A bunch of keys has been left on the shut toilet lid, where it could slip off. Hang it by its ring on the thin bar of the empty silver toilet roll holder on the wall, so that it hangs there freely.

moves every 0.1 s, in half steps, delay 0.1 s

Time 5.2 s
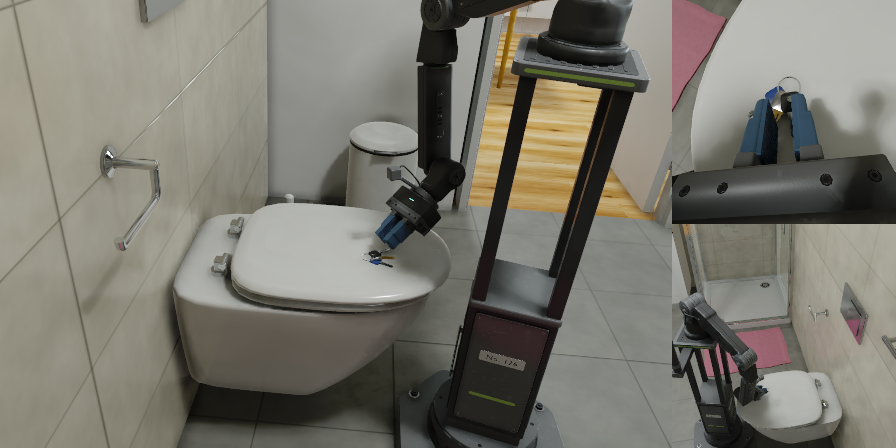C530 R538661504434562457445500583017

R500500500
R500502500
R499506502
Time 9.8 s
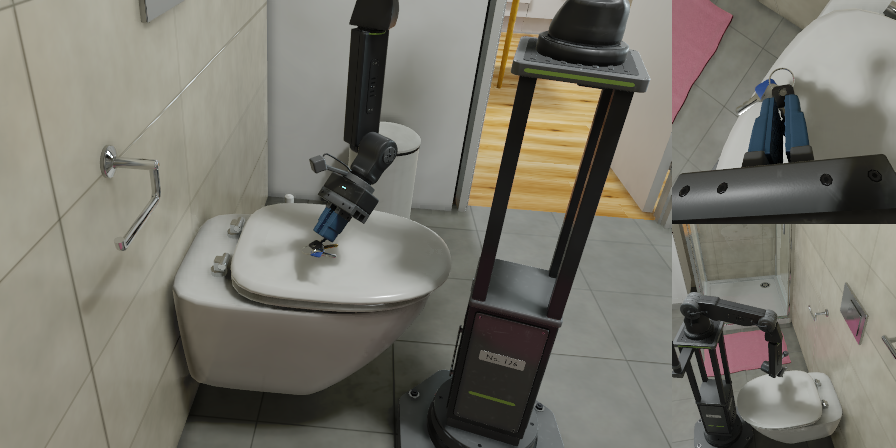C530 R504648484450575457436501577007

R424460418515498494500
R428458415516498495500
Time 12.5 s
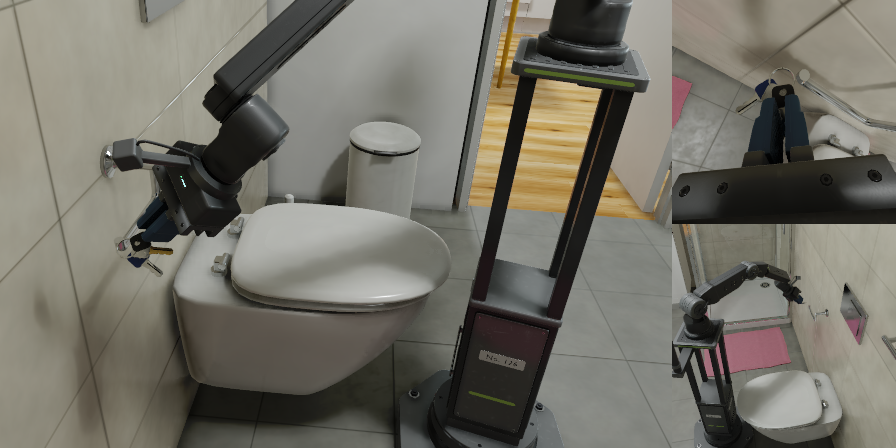C530 R454598402433574508453450572007

R493498510
R493498510
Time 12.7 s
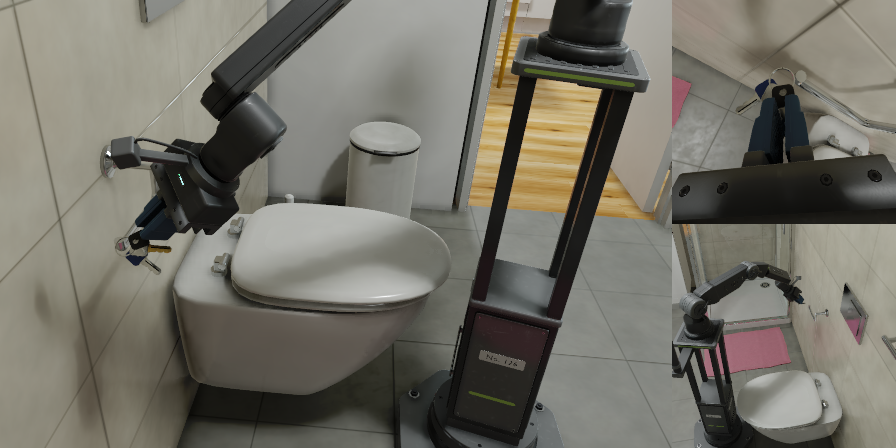C530 R454598403433574507452450572007

R493498508
R493496508
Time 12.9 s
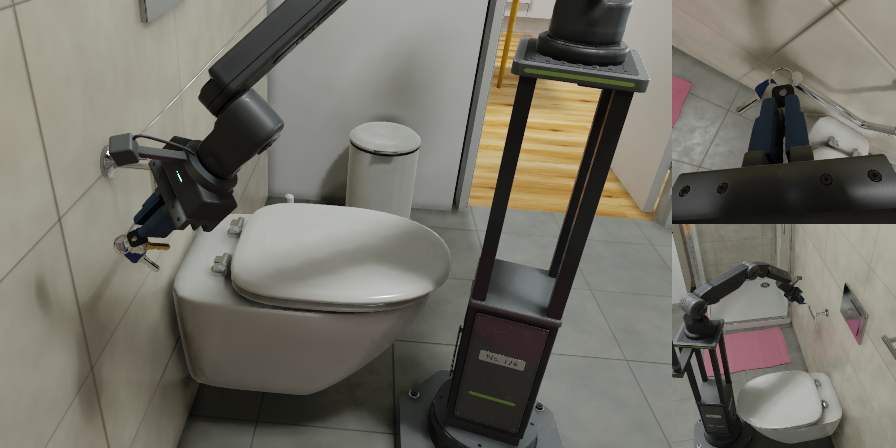C530 R453598404434574507452451572007

R492496507
R493498508
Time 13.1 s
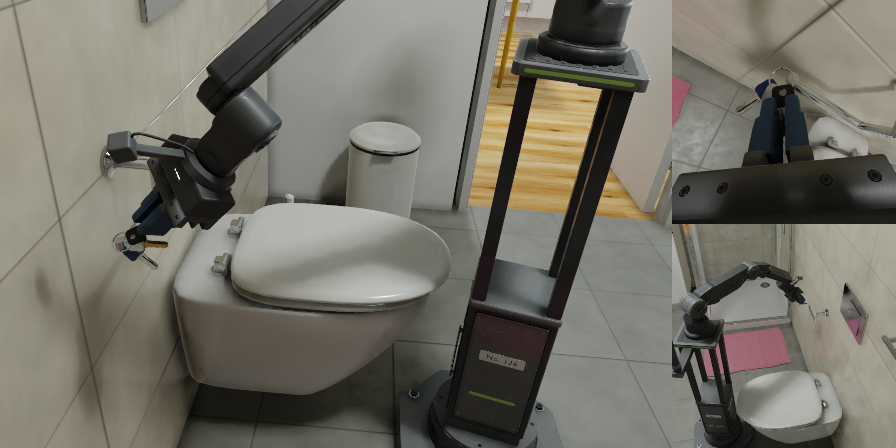C530 R452598405434574507452451572007

R493498508497498501500
R493498510
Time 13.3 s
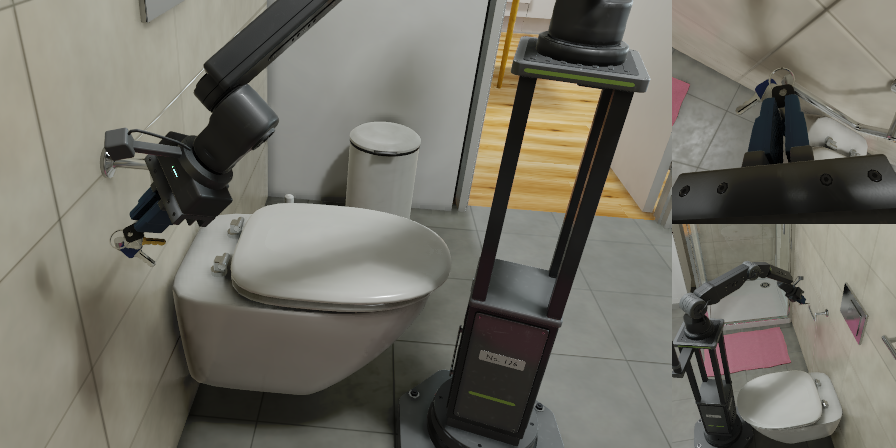C530 R451597406434574507452451572007

R493498510
R496504507
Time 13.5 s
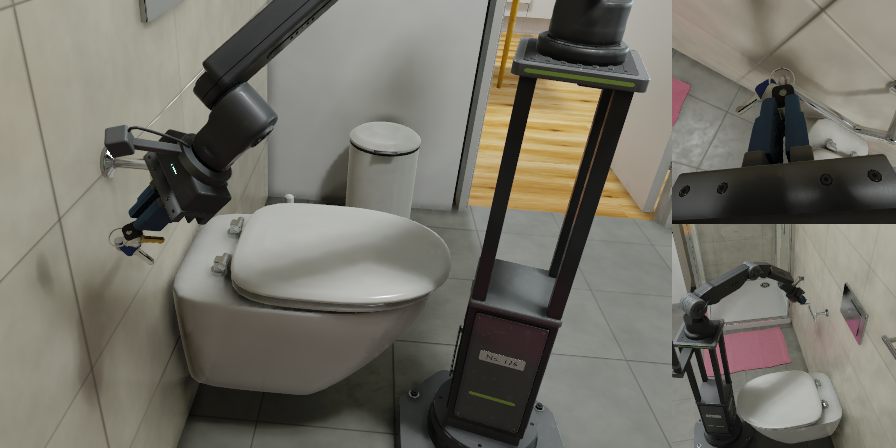C530 R451597407433574505451451572007

R499508506
R500510504503500499500
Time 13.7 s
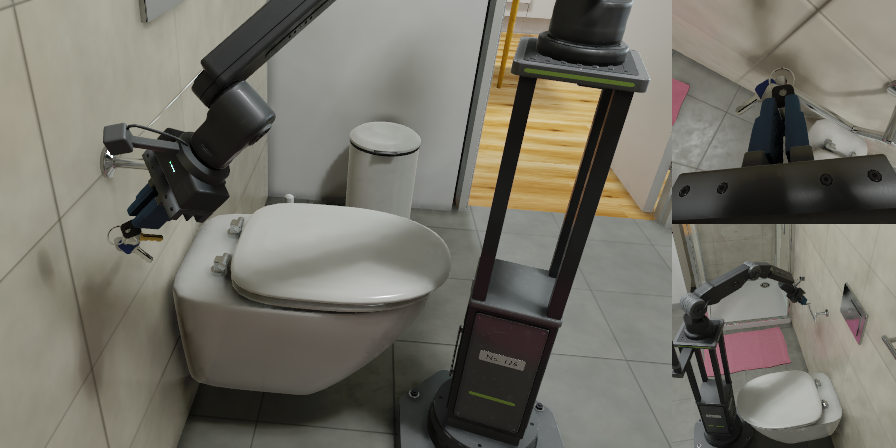C530 R450597408433574505451451573007

R498510504
R499510502506500501500
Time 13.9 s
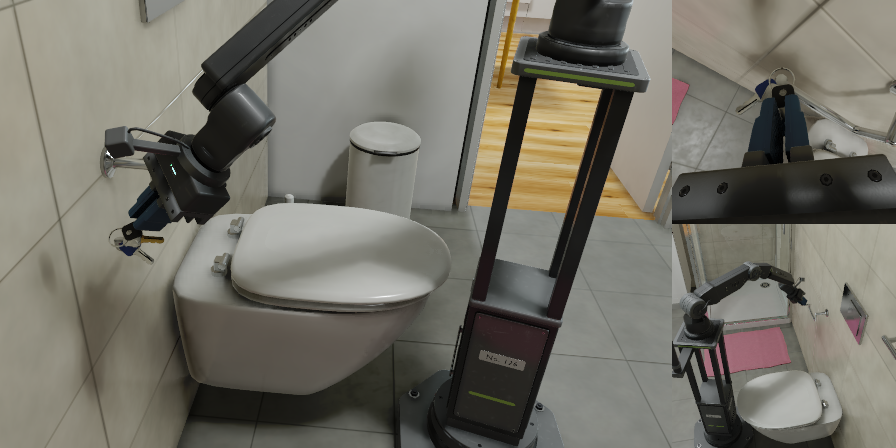C530 R450598408433574505451451572007

R501510503509500500500
R499508502513500500500
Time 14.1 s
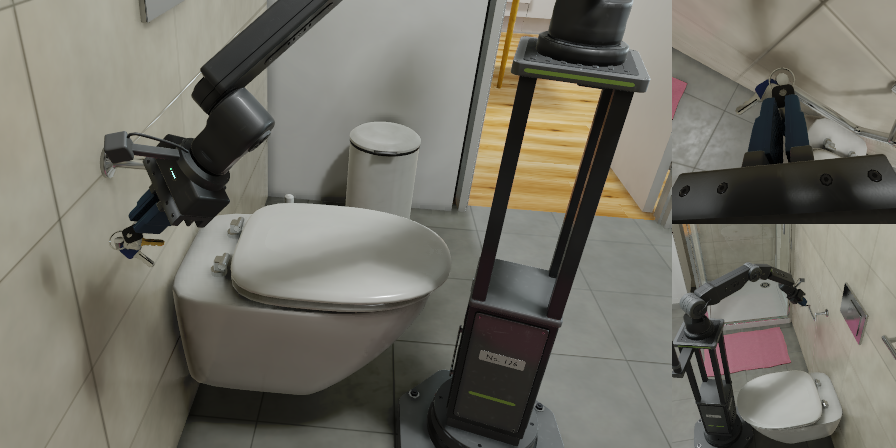C530 R450600408434574507451450571007

R499508502517500498500
R499508502523500499500
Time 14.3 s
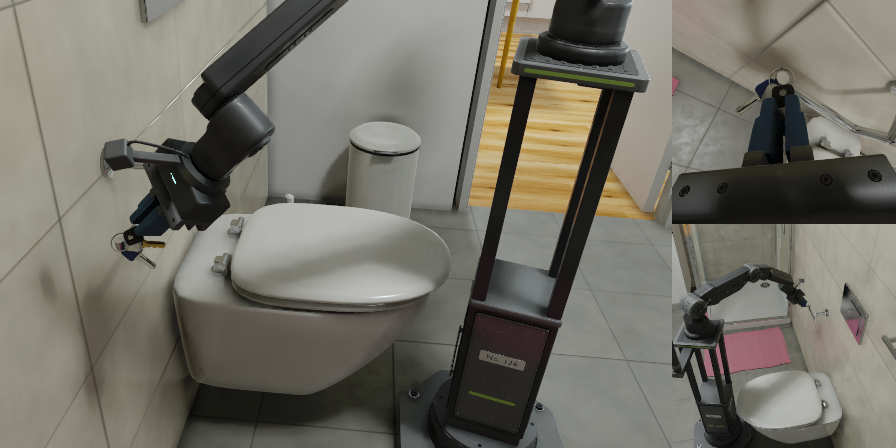C530 R450600408434574510451447569007

R499506502526502498500
R499504502528500499500
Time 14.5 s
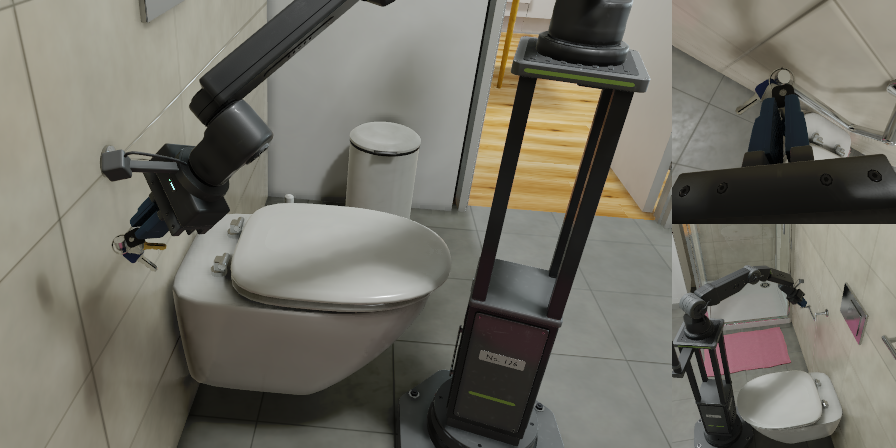C530 R450601409434574516450442564007

R499502502525500500500
R501504503520500504500
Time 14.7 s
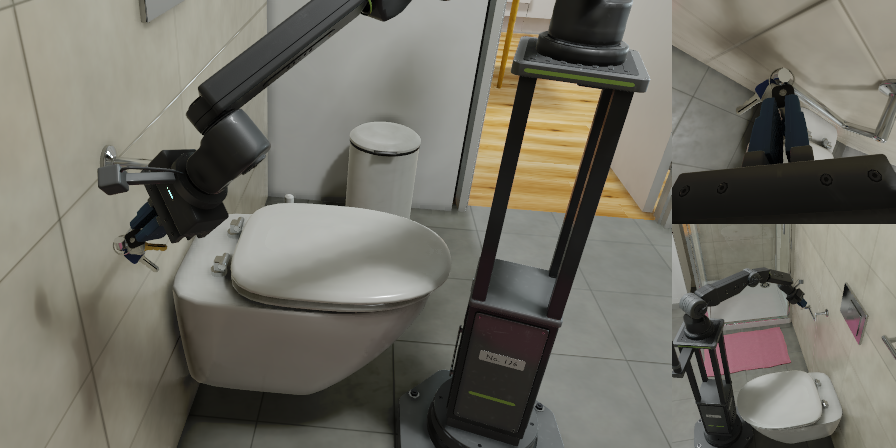C530 R450602409435572524450436558007

R502504505516500509500
R503506506511500513500
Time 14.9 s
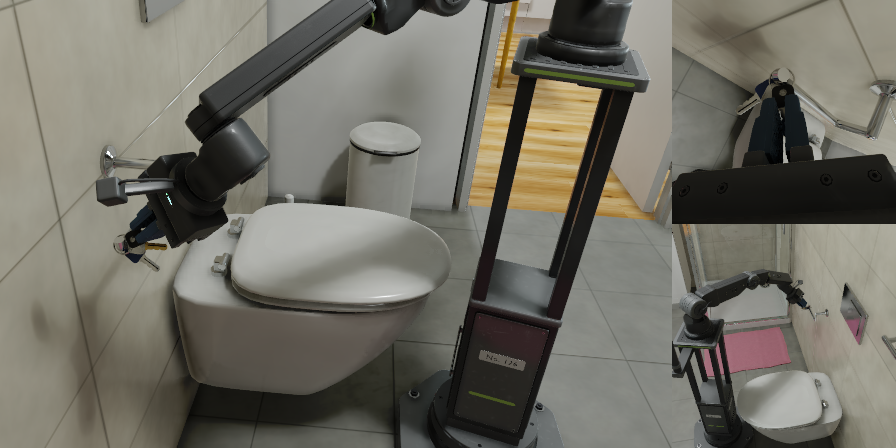C530 R450602409434569529451431553007

R503506506507500517500
R502508508504500518500
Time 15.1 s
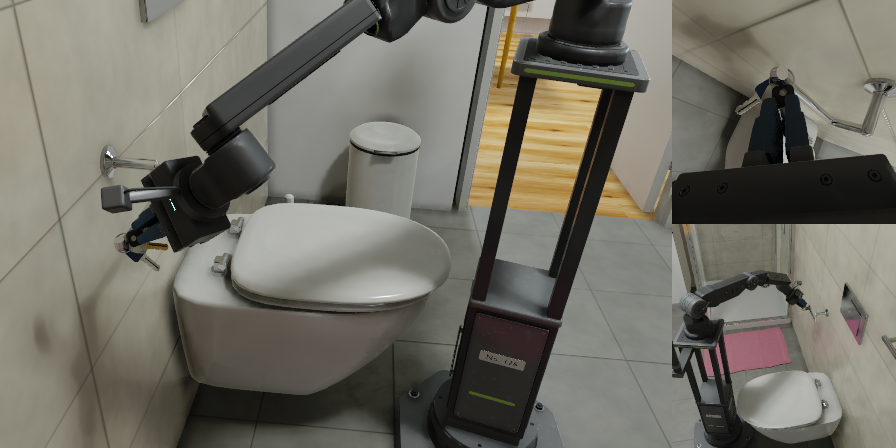C530 R450602410432566532453427550007

R501506507501500519500
R502508508501502519500
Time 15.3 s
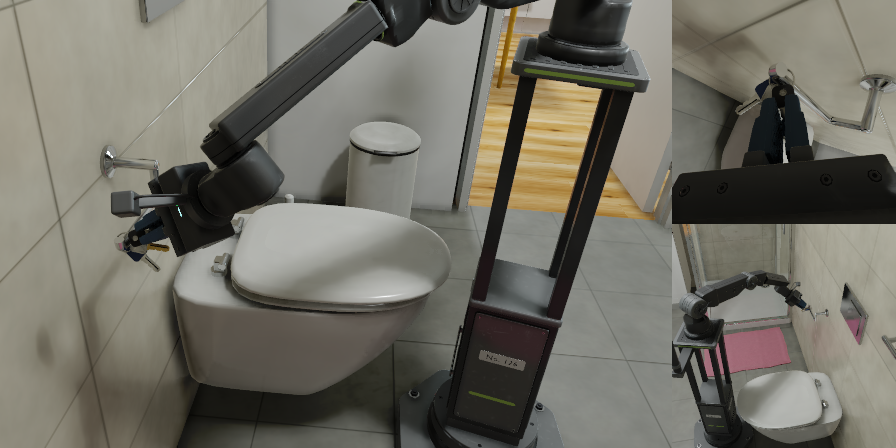C530 R451603410427559533459422548007

R501508507501500519500
R501508507501500519500
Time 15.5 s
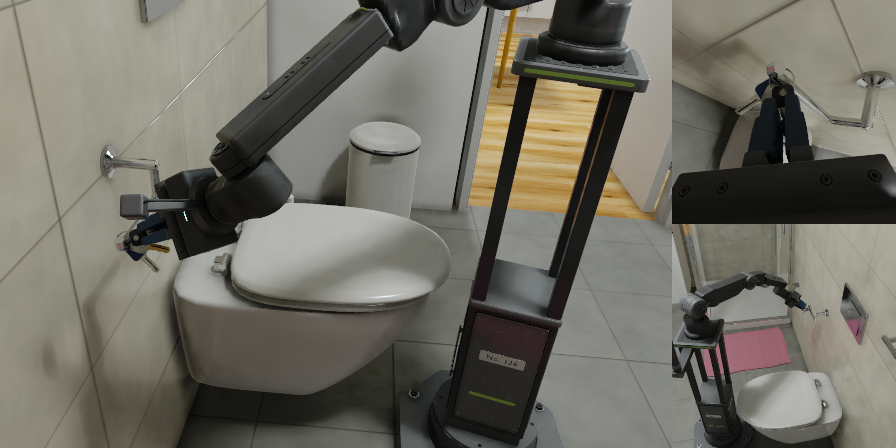C530 R451604411424555534464420548007

R500506509501500519500
R501506510499500518500
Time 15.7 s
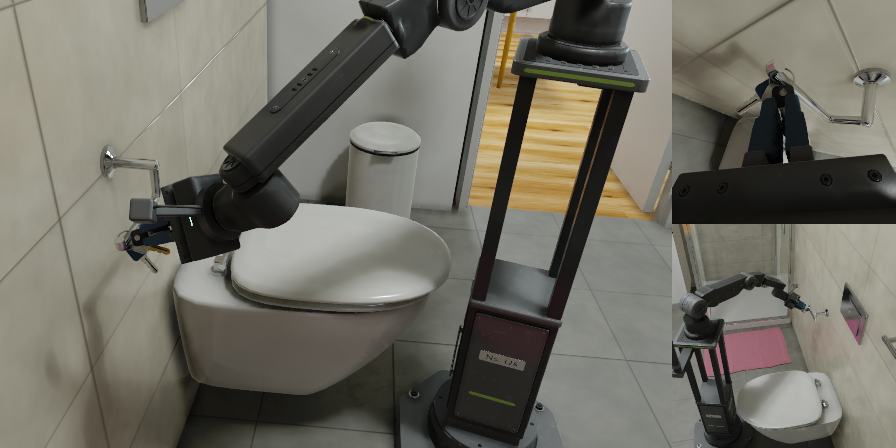C530 R452604411419548534471417548007

R500508509501500519500
R501508507501500519500
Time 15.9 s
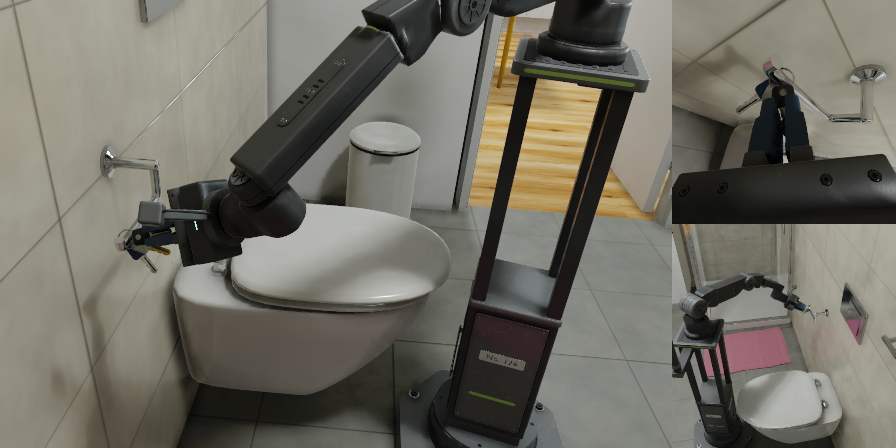C530 R452605412416542534476415548007

R498506508501500519500
R498506508502502517500
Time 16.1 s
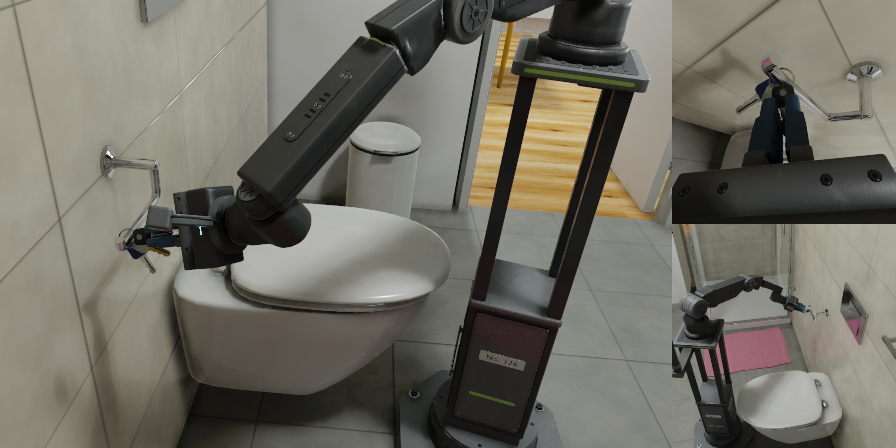C530 R452606413413536534483414547007

R500500500500500500500
hold
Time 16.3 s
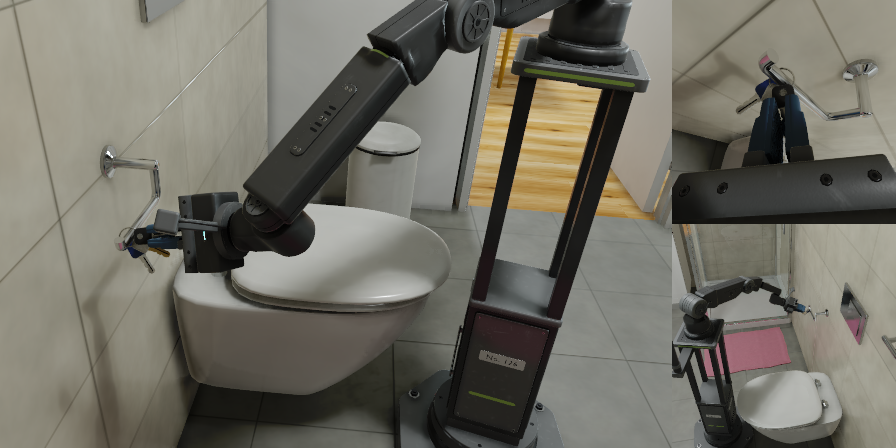C530 R452606414411530535489412547007

hold
hold
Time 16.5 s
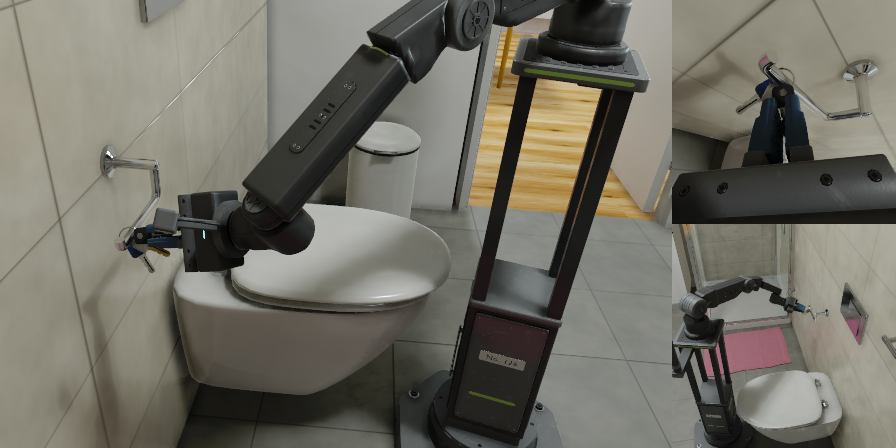C530 R452606413412533534486413547007

hold
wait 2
R500500500499500497500
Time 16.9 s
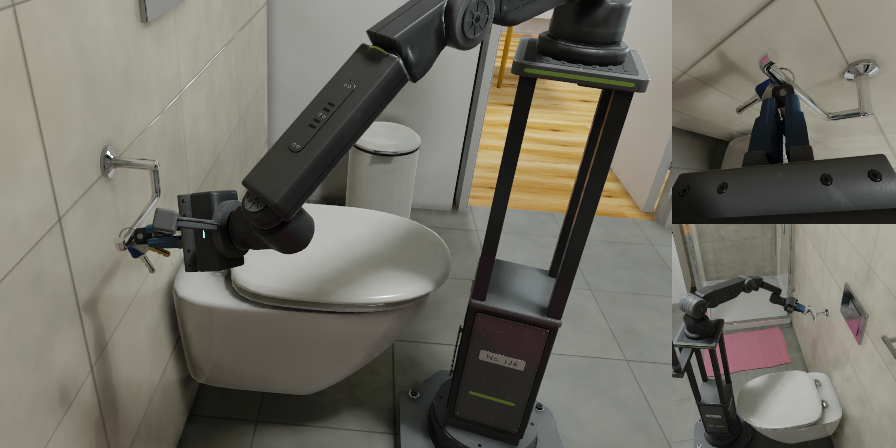C530 R452606413412533534486413547007

R499498497499500493500
R499498497500500491500
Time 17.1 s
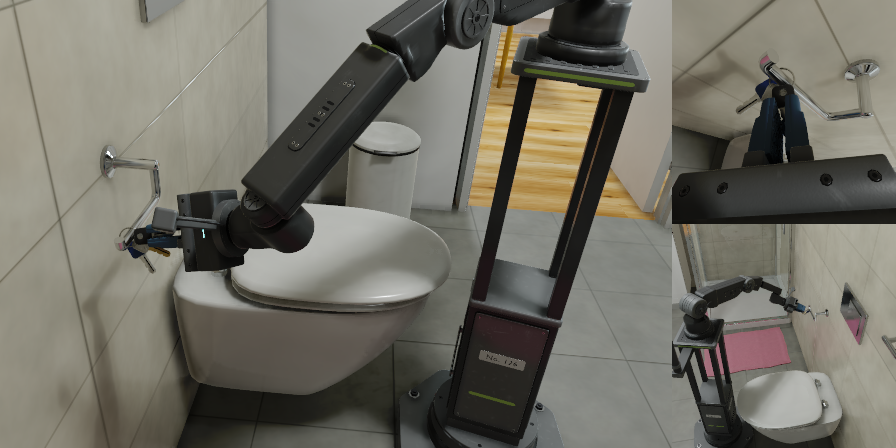C530 R452606413412534534484413547007

R499498497501500489500
hold
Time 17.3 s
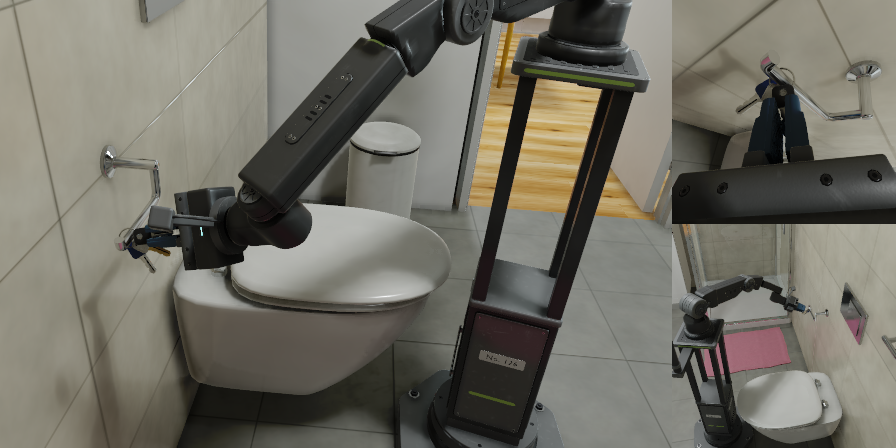C530 R452606413414537534481414547007

R500502500499500502500
R500506504500500509500
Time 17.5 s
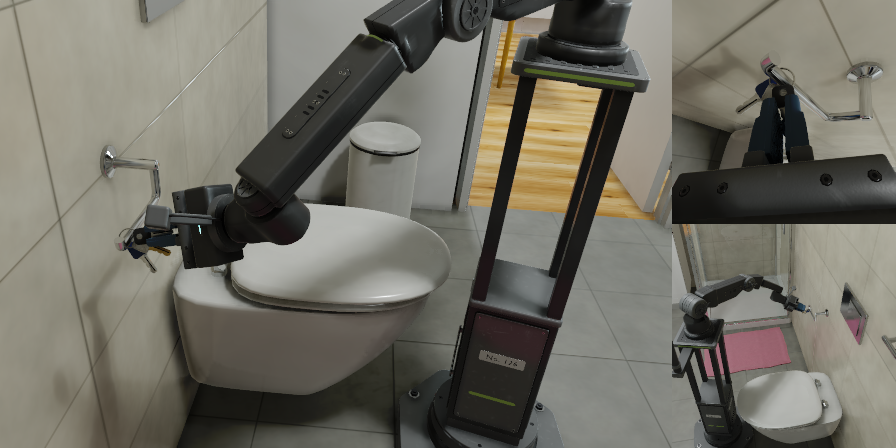C530 R452606413414539534480414547007

R502506505501500514500
R501508507500500516500
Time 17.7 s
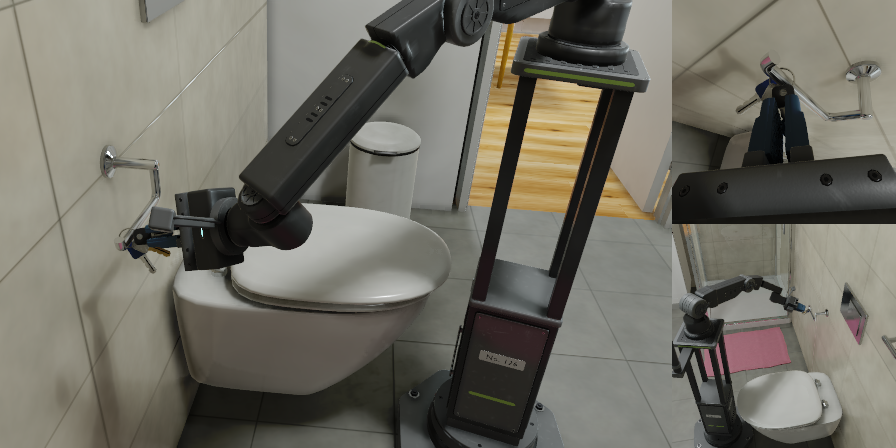C530 R452606413413534534484413547007

R501508507499500518500
R500508509501500519500
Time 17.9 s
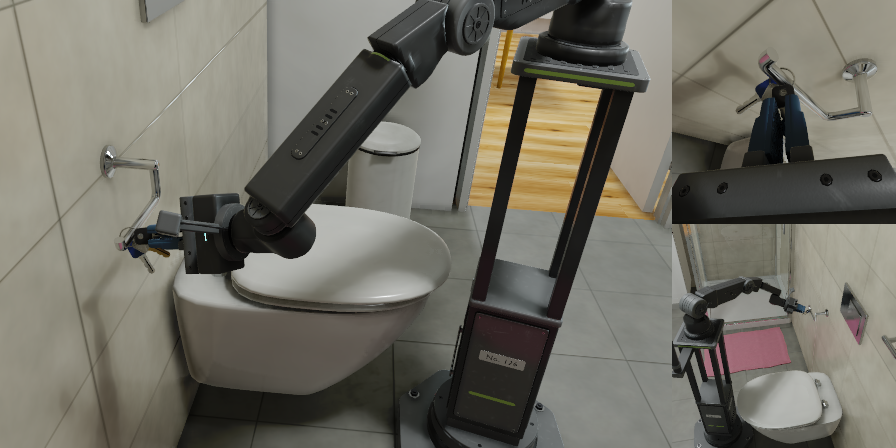C530 R452607414410528534490412546007

R501508507501500519500
R501508507501500519500
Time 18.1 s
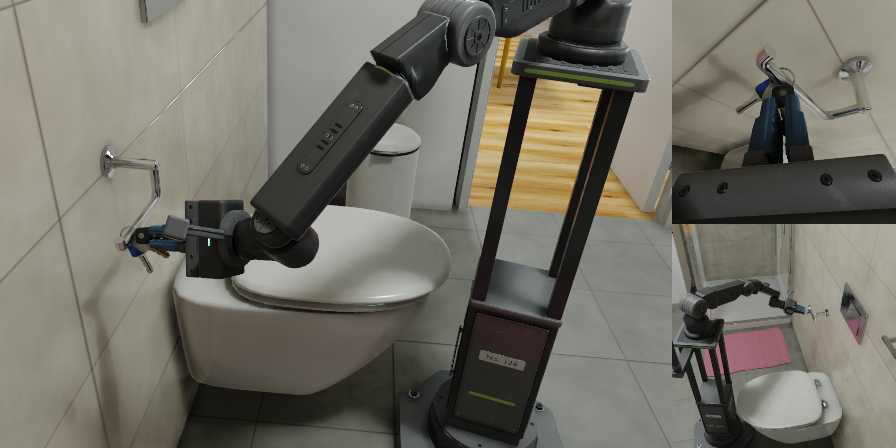C530 R452607415408521534496411546007

R501508507501500519500
R501506507501500514500
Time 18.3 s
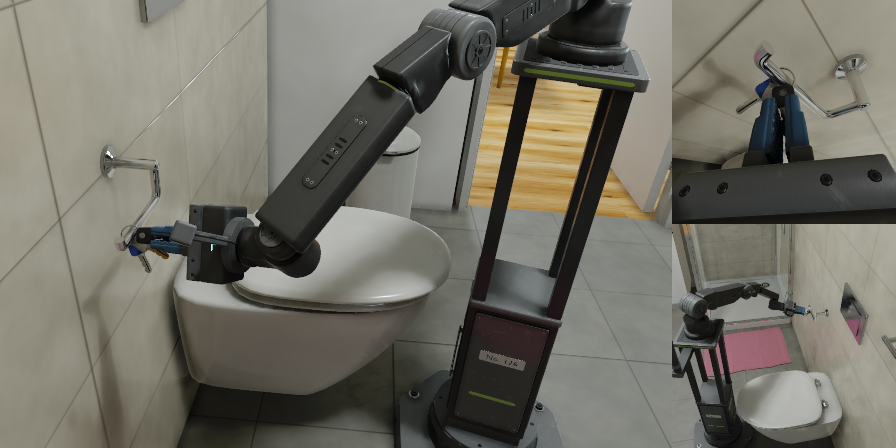C530 R452608415407514534503411545007

hold
R499502502499500502500
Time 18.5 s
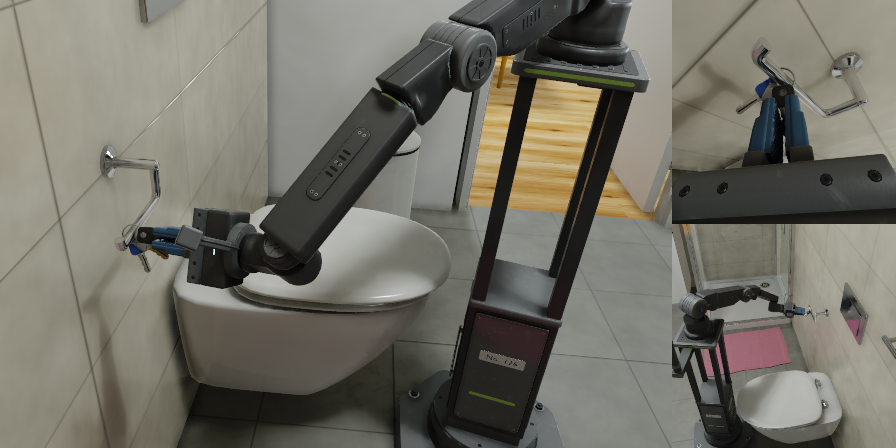C530 R453609416406510534507411545007

R500502500
hold
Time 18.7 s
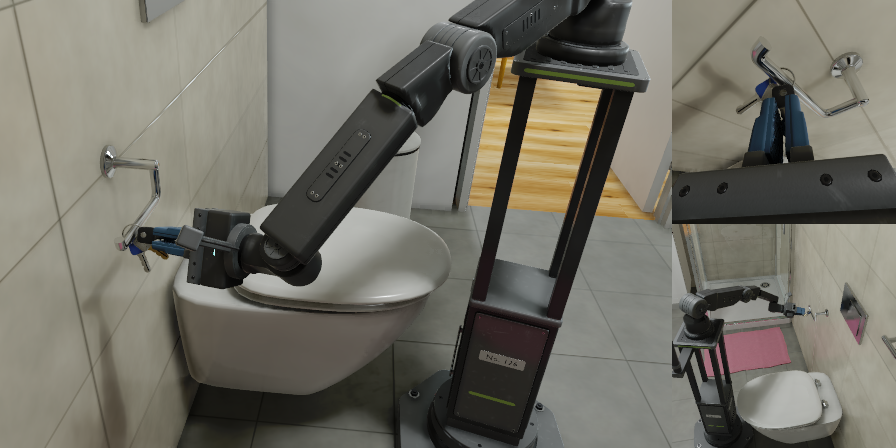C530 R452609416406509534508411545007

R500502500501502498540
R500502500501500498540
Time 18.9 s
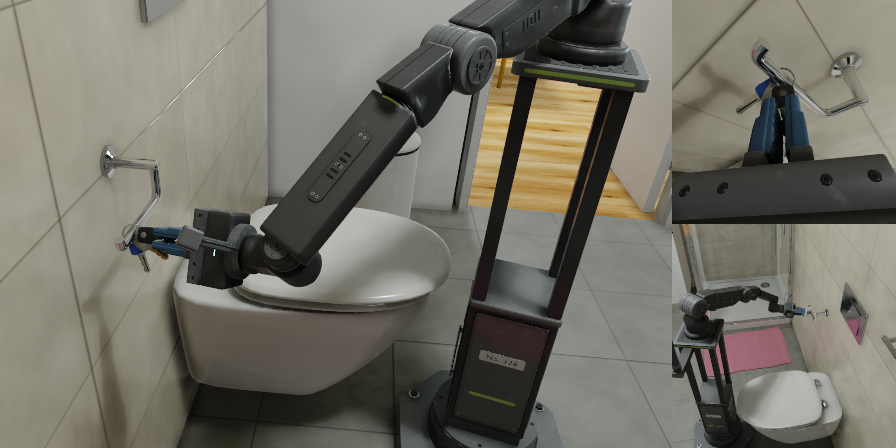C530 R452609416407509534508411545007

R500502500498500499540
R500502500498500499540
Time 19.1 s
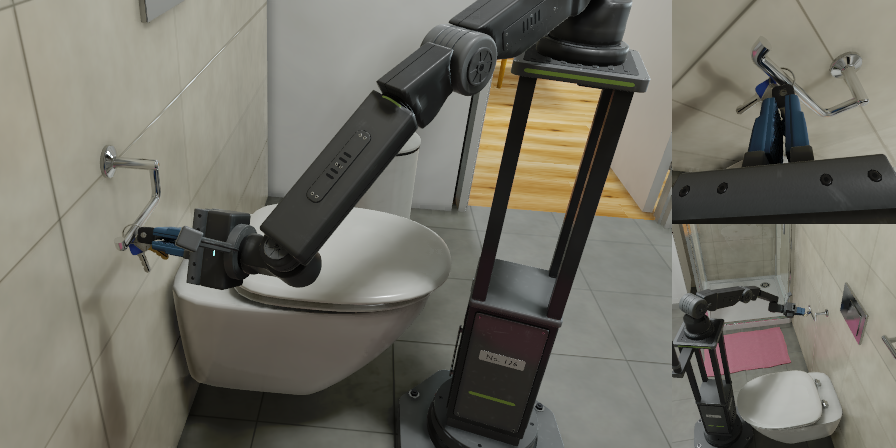C530 R453609416407509534507411545010

R500498500500500500540
R500498500500500500540
